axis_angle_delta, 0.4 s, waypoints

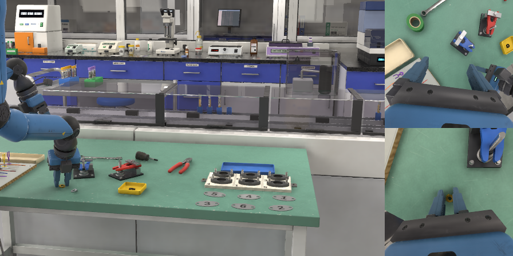R 365 -28 18, 12 42 -90, 93 -36 -4, 22. L 404 121 169, 37 -14 -92, -12 -99 10, 94. Camera -504 -1473 572, 70 68 -22, 70 -71 1

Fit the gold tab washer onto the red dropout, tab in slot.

right position: 0.0 0.0 0.3; rotation: 0.15 0.45 -0.88 0.4; gripper: 1.1
left position: 0.0 0.0 0.0
